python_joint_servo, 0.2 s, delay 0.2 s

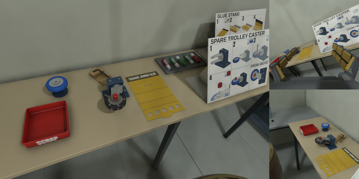R joints 95 28 39 109 72 87 24, 266 -336 189, 97 22 -7, 18 -92 -35, 132. Torso joints 262. Base. Camera 131 202 562, 66 -23 -72, -26 -96 6
arm.servo_j([1.655, 0.487, 0.684, 1.901, 1.257, 1.522, 0.426])
arm.gripper.move(0.132)
torso.move(0.262)
base.move(0.000, 0.000, 0.000)

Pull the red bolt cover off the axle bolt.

arm.servo_j([1.539, 0.216, 0.689, 2.158, 1.333, 1.215, 0.454])
arm.gripper.move(0.092)
